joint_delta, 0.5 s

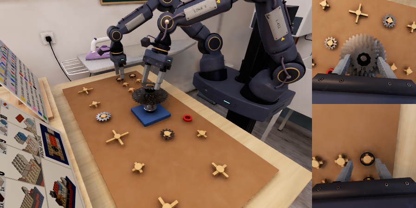R joints 24 40 6 72 -27 64 -9, 533 -424 58, -1 -2 -100, 1 -100 2, 56. L joints -51 50 -24 75 -16 53 50, 550 -63 162, 37 5 -93, 14 -99 0, 67. Torso joints 508. Base. Camera 879 460 482, -46 -68 -56, -83 56 0

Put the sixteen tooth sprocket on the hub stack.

R509506498489503501491500 L501499500500500500499490 B500500500
